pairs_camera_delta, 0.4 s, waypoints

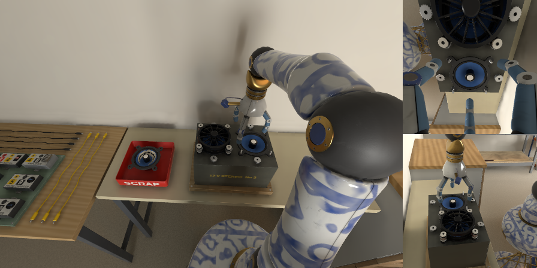R 167 -18 639, 1 69 73, 53 -62 58, 114, tips 0 -66 147, 56 32 147, -56 32 147. Base. Camera 711, 0 -69 -73

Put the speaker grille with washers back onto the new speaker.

position x=-118 y=-4 z=+4 rotation rx=-0.1 ry=+0.2 rz=+0.9 grip=+28 thumb thumb_x=+0 thumb_y=-13 thumb_z=+0 index index_x=+12 index_y=+8 index_z=+0 middle middle_x=-12 middle_y=+8 middle_z=+0 | base forward=+0 left=+0 turn_left=+0.0
